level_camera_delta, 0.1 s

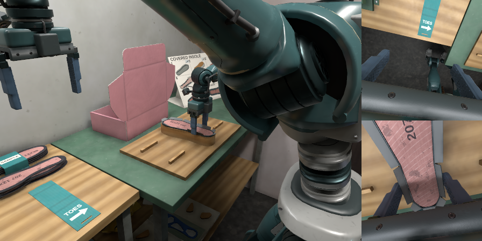R 79 414 867, 0 100 0, 59 0 81, 72. L -258 144 450, 0 100 0, 56 0 83, 110. Base. Camera 483, 0 40 91, 100 -1 0

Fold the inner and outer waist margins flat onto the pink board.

R500496500500500500497 L500500500 B500500500
